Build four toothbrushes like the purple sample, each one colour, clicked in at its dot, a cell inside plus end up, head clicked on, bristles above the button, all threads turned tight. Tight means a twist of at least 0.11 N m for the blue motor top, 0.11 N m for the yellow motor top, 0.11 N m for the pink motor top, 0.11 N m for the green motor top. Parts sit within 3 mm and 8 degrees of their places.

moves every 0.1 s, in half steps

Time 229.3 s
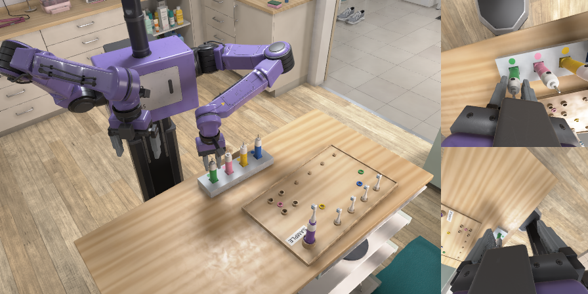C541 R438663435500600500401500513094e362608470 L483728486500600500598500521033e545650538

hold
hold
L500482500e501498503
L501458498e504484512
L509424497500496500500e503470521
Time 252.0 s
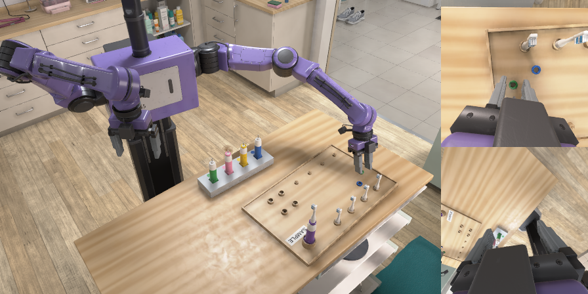C541 R438663435500600500401500513094e362608470 L622746492513595472409500458035e553665557

L500522500
hold
hold
L500502500500500500465
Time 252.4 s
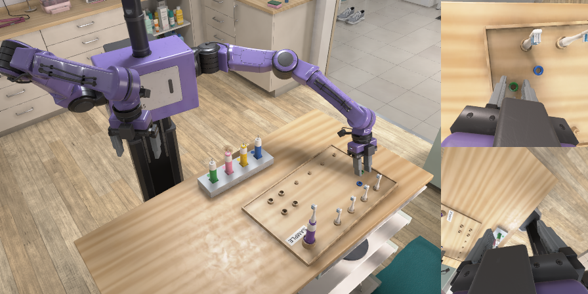C541 R438663435500600500401500513094e362608470 L622748492513595472410500457035e553666557

L500500500
hold
hold
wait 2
L481480500
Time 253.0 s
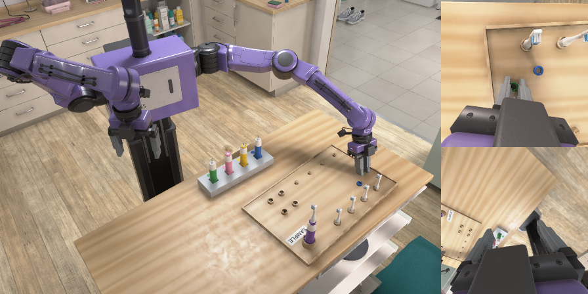C541 R438663435500600500401500513094e362608470 L622748492513595472410500457020e553667556

L456462497
L418448494
L383448492e505440594
L358452490e499450595
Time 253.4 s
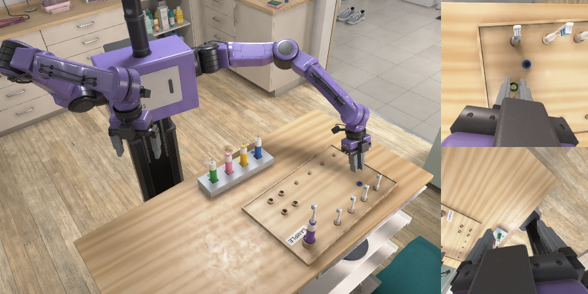C541 R438663435500600500401500513094e362608470 L613743492514595472410501457020e554658566

L347454488e495468590
L343456487e493480579
L343456487e492488567
L343456487e491492557
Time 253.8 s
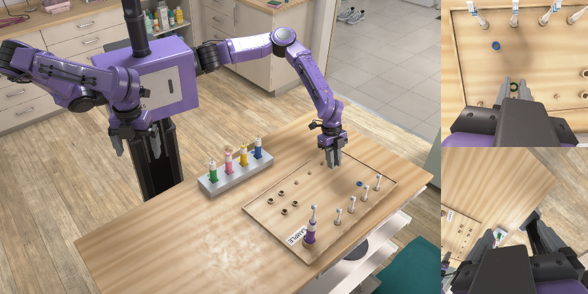C541 R438663435500600500401500513094e362608470 L591736490514595472410500457020e554654579

L343454487e492494541
L342454489e494496527
L342456489502500501500e496492514
L343456487e498486503
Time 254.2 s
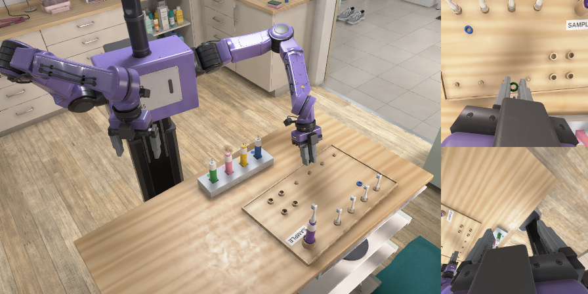C541 R438663435500600500401500513094e362608470 L567729489514595472410500457020e553653585

L345456489
L345456489
L344456490
L344456490
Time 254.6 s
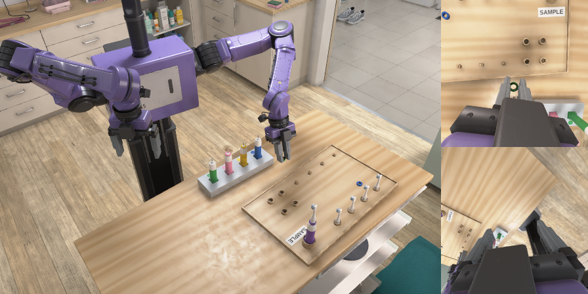C541 R438663435500600500401500513094e362608470 L544722487514595472410500457020e552649582

L344456490
L345456489e480422425
L342456489501498503500e472418415
L342456489e461416407
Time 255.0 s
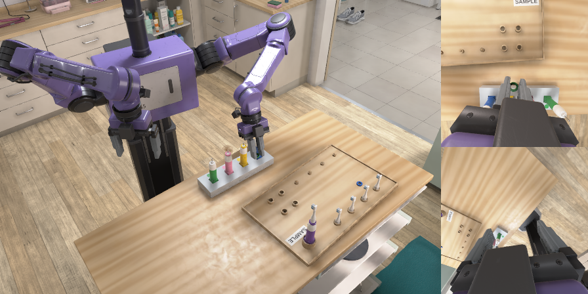C541 R438663435500600500401500513094e362608470 L520715486514595472410501457020e550637572

L342458489e450412402
L344466490e437416396
L349476489e431424394
L371496492e435444402
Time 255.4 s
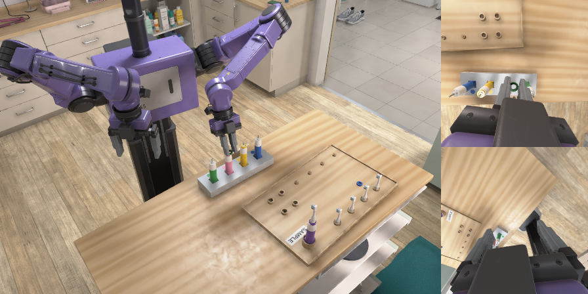C541 R438663435500600500401500513094e362608470 L497710484514595472410500456020e541624557

L399514493e445466416
L438524495
L468526498
L488518499
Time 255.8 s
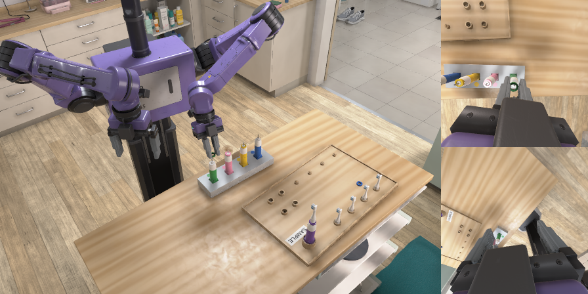C541 R437663435500600500401500513094e362608470 L484712484514595472410500456020e534620546

hold
hold
hold
hold
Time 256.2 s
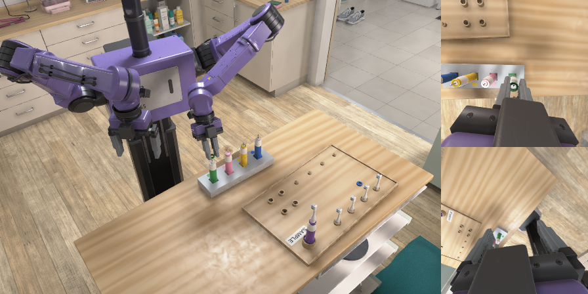C541 R438663435500600500401500513094e362608470 L484713484513595472410500456020e534620545

hold
hold
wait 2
L500502500
L500504500
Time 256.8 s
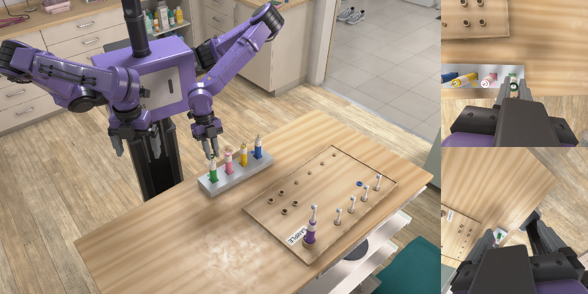C541 R438663435500600500401500513094e362608470 L484713484513595472410500456020e534620545

L500508500
L500510500
L499516502
L499522502
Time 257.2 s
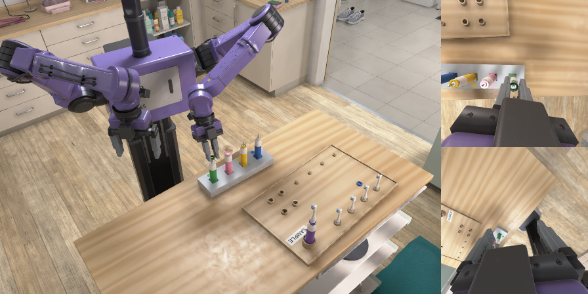C541 R438663435500600500401500513094e362608470 L484715484513595472410500456020e534620544

L499528502
L500530500
L500526500
L500520500
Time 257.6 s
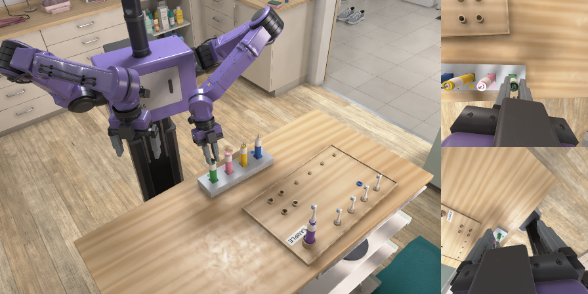C541 R438663435500600500401500513094e362608470 L484719484513595472410500456020e533622542

L500512500
hold
hold
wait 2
L500502500500500500511
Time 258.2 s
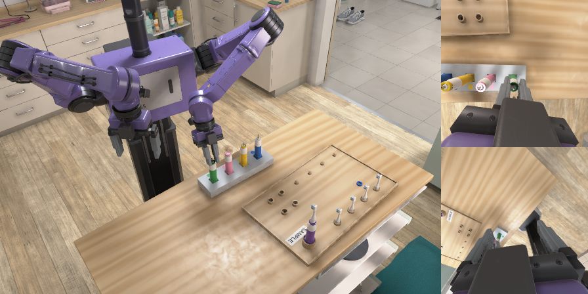C541 R438663435500600500401500513094e362608470 L484720484513595472410500456020e533622541

hold
hold
hold
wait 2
L500480500e505498511
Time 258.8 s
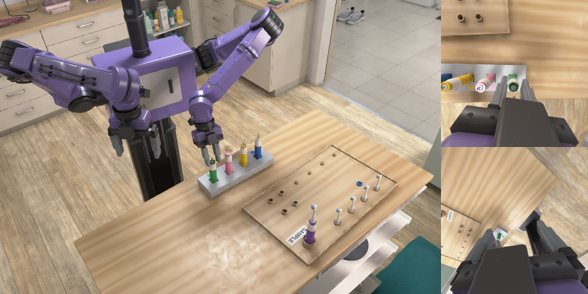C541 R438663435500600500401500513094e362608470 L484721484513595472410500456031e533622541

L502460501e506492523
L510440499502504501500e515490543
L523438501504510501504e525498557
L550458500509524504500
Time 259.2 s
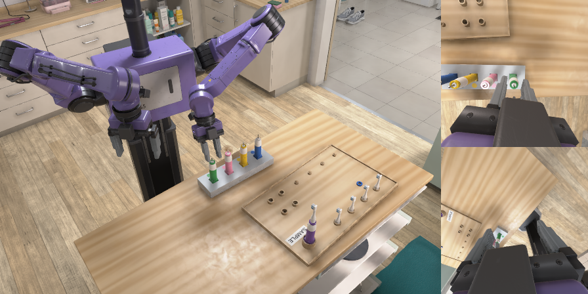C541 R438663435500600500401500513094e362608470 L485714484513595472409500458035e535621546

L578486499514534504500
L599512498517544504500
L610526501518548505500
L614530501519550503500e551574557
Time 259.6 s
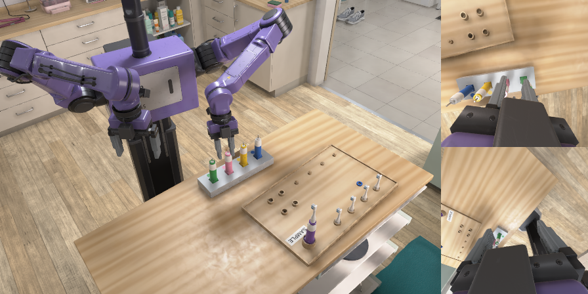C541 R438663435500600500401500513094e362608470 L498713483505597478403500476035e544629557

L614530501519550503500e542570549
L616530502519550500500e531560537
L616530502520550499500e522548524
L618530503521552497500e516538513
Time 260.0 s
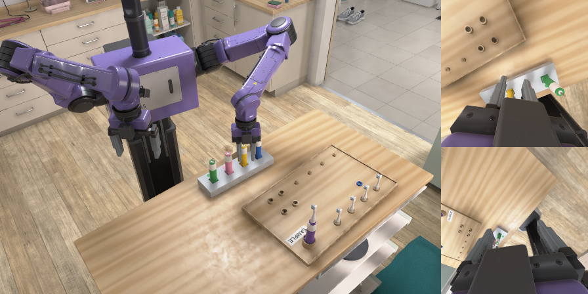C541 R438663435500600500401500513094e362608470 L515717483499599487400500502035e550639563

L619530502519552496500e511532502
L619528502519552496500e508528496
L619528502519550493500e505522489
L619528502519550493500e504520483
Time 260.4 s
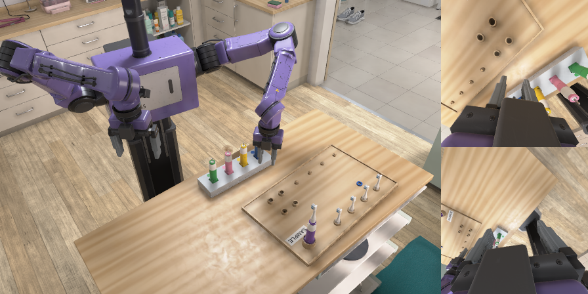C541 R438663435500600500401500513094e362608470 L533722483499600498404500529035e551644563

L621528501518550490500e502518475
L621528501518550490500e502520472
L623528499518552488500e501520469
L623526499516552487500e501524469
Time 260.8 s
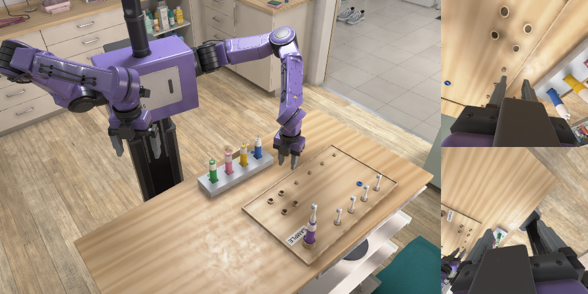C541 R438663435500600500401500513094e362608470 L551726483504600507415499553035e552647560

L624526498514552486500
L624526498514550486500
L624526498513550484500
L623526495512552482500
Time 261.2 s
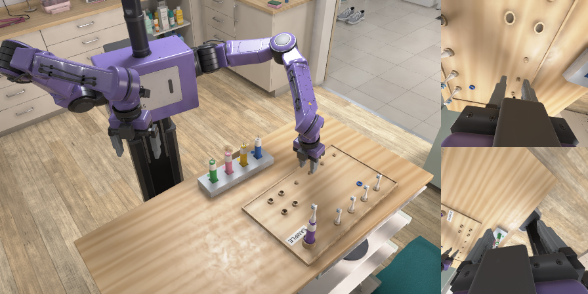C541 R438663435500600500401500513094e362608470 L570730483513598513432499574035e551651555

L624526493512552482500
L624526493510552481500
L624524493509552479500e499534473
L624524493506552480500e500538478
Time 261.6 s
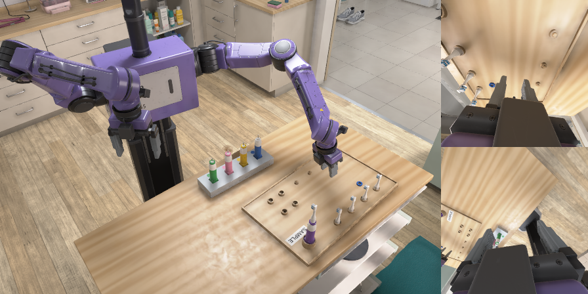C541 R438663435500600500401500513094e362608470 L589735482525596514454499589035e551655550

L625524492506552480500
L625526492504550479500
L621524491503550478500
L600522490500542481500
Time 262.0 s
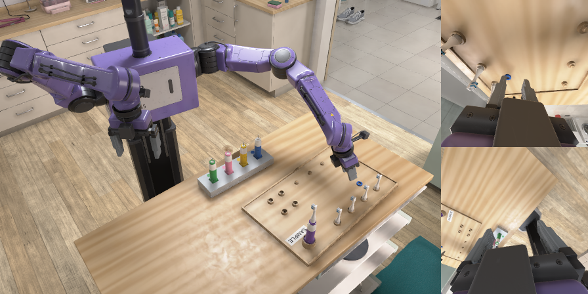C541 R438663435500600500401500513094e362608470 L608739481537593509479499598035e550661546

L578520491501534484500
L549520491
L526520493
L511514495498506496500
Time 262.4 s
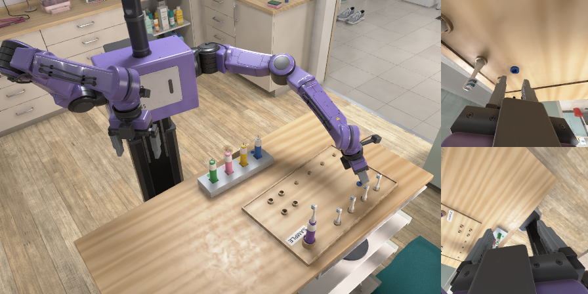C541 R438663435500600500401500513094e362608470 L618742480543590504493499600035e549665543

hold
hold
hold
hold
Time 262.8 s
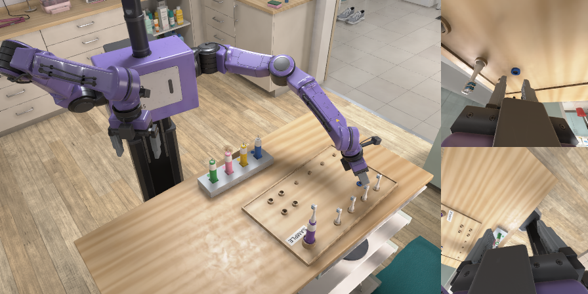C541 R438663435500600500401500513094e362608470 L618743480544590502494500600035e549665543

hold
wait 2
L498508499
L498518499
L498528499
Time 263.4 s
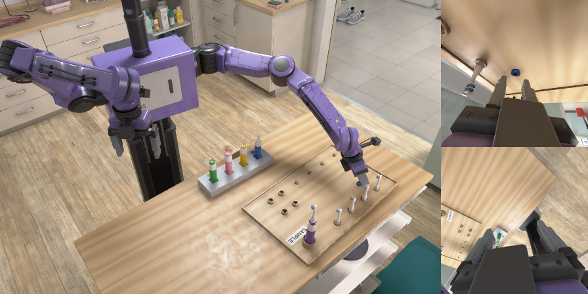C541 R438663435500600500401500513094e362608470 L618744480544590502494500600035e549666543

L498530499
L500524500
hold
hold
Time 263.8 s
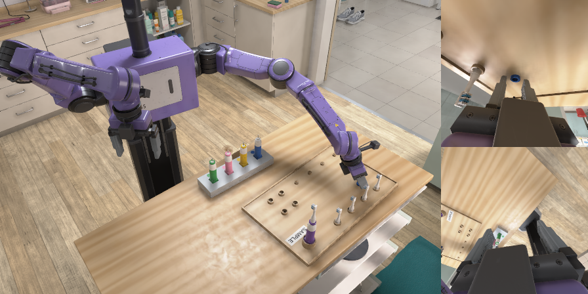C541 R438663435500600500401500513094e362608470 L618748480544590503494500600035e548668542

L500502500500500500466
L498500499
hold
hold
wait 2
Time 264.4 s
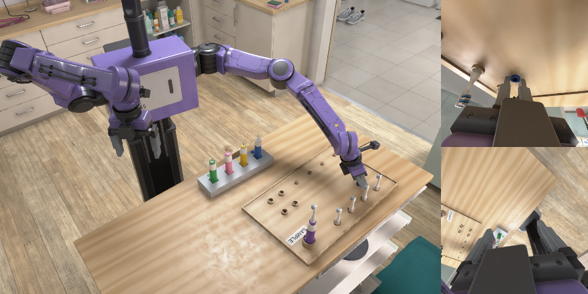C541 R438663435500600500401500513094e362608470 L618748479544590503494500600020e548668542

L483480508500494500500
L463460516500486500500e517466543
L430442530500474500500e523446563
L402436543500464500500
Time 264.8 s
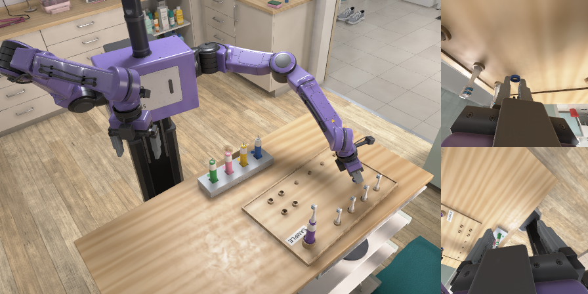C541 R438663435500600500401500513094e362608470 L612743482544590505487500599020e550664546

L379436552500458500500
L369438557502454501500
L362440560502452501500
L362440560503450502500
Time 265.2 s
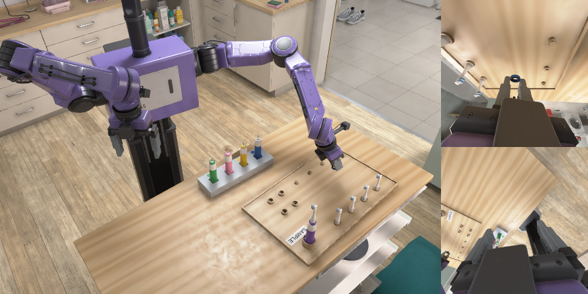C541 R438663435500600500401500513094e362608470 L593733490542590514465501594020e553654557

L362440560503450502500e500460548
L362440560503450502500
L360440559502450501500
L360440559502450501500
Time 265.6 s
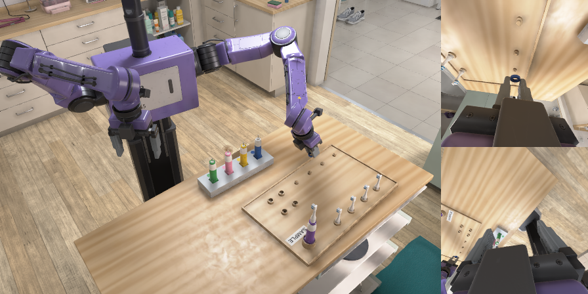C541 R438663435500600500401500513094e362608470 L572724499536590524442501582020e553648565

L359440558502450501500
L360440559503452502500e486452517
L359440561503452502500e483448515
L360442559503450502500e481446511
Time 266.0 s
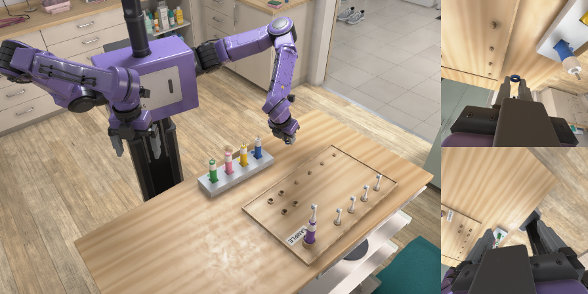C541 R438663435500600500401500513094e362608470 L551715508529590532424501565020e551641568

L360450559503450502500e478444507
L365462555503452502500e477446502
L385484547502460501500e482460495
L412502535502470501500e488476492
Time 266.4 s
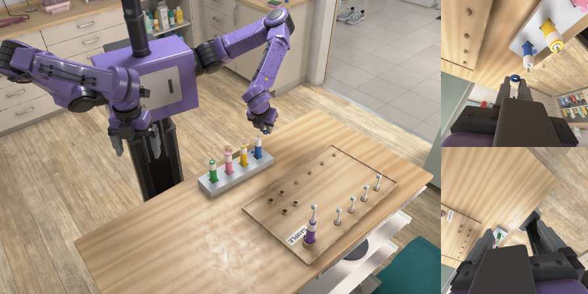C541 R438663435500600500401500513094e362608470 L532710516521590538411501546020e548633570

L445516521502480501500
L472522513
L489518505
hold
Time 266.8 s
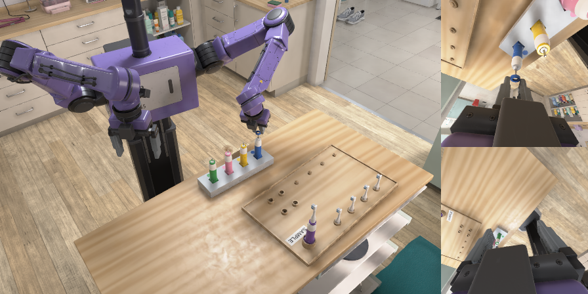C541 R438663435500600500401500513094e362608470 L527713518518590540408500540020e547632568

hold
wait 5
L502500501
L502502501
L502506501
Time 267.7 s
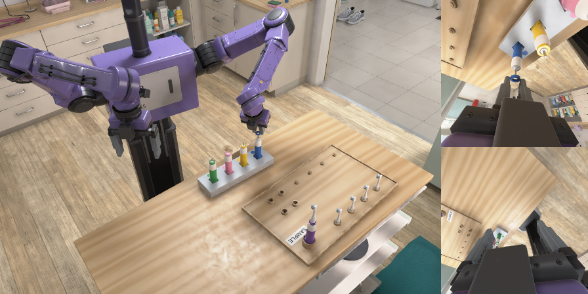C541 R438663435500600500401500513094e362608470 L527713518518590540408500540020e547633568

L502510501
L500516500
L500522500
L500528500
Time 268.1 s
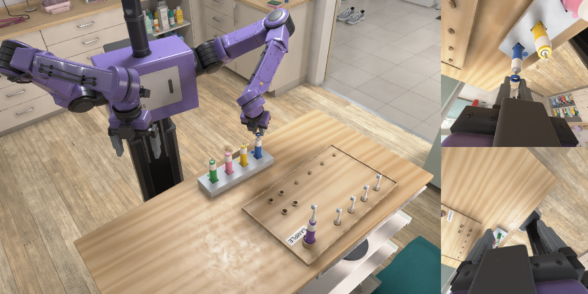C541 R438663435500600500401500513094e362608470 L527715518518590540408500540020e548633567

L500530500
L500526500
L500520500
hold
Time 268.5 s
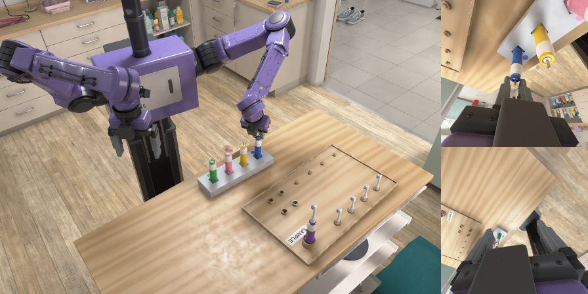C541 R438663435500600500401500513094e362608470 L527719518518590540408500540020e548635566

hold
hold
hold
L500502500500500500510
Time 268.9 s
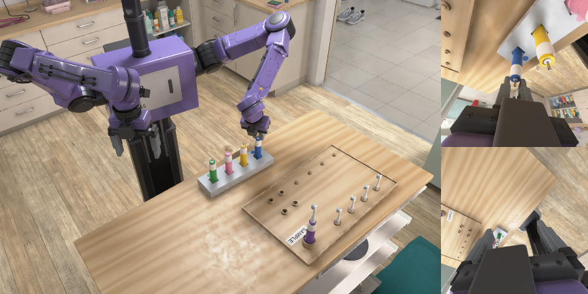C541 R438663435500600500401500513094e362608470 L527720518518590540408500540022e548635566

hold
hold
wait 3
L499480502
L501460498e496488517
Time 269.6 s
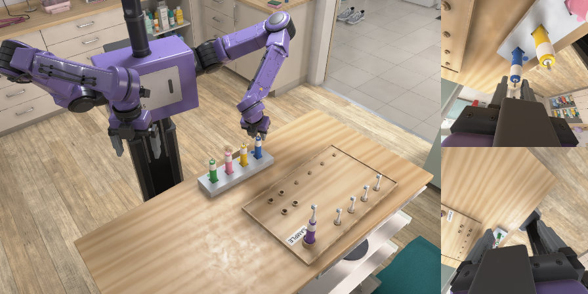C541 R438663435500600500401500513094e362608470 L527720518518590540408500540030e548635566

L507440490496496502500e493484522
L517436475493490503503e495484523
L533458450485480505500e499498512
L552486424478470507500
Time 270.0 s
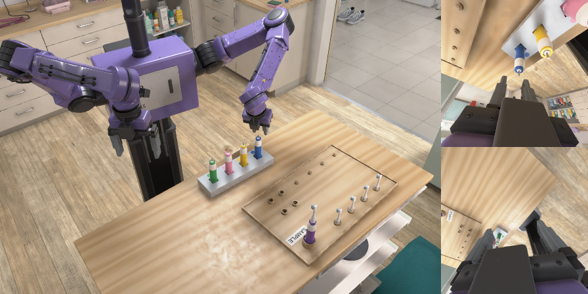C541 R437663435500600500401500513094e362608470 L529711515515591538407500536033e548633569

L566510404471462507500
L575522394467460507500
L577524390465458506500e510528473
L579524387463458505500e510530471
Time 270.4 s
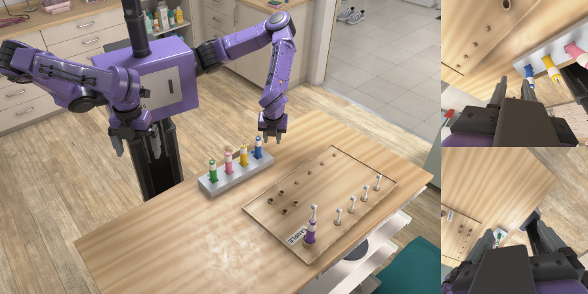C541 R438663435500600500401500513094e362608470 L539713500504597526401500517033e549636566

L579524387463458502500e509530465
L580526385462458499500
L582526386462456496500
L583526385463456495500
